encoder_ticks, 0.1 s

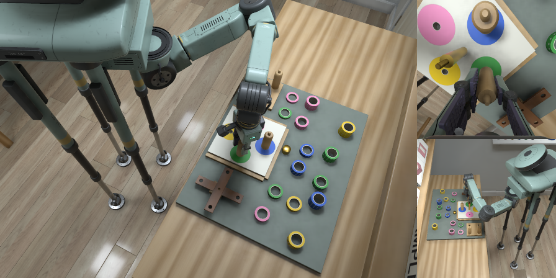R joints -27 108 72 124 65 94 60, 509 -235 957, 0 0 -100, 34 -94 0, 26. Torso joints 619. Base. Camera 419 -686 1819, -2 48 -88, 100 3 0
1741,3277,2864,3454,2785,3119,2726,26,619,0,0,2048

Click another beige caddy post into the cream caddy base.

1741,3273,2870,3458,2791,3115,2725,1,619,0,0,2048
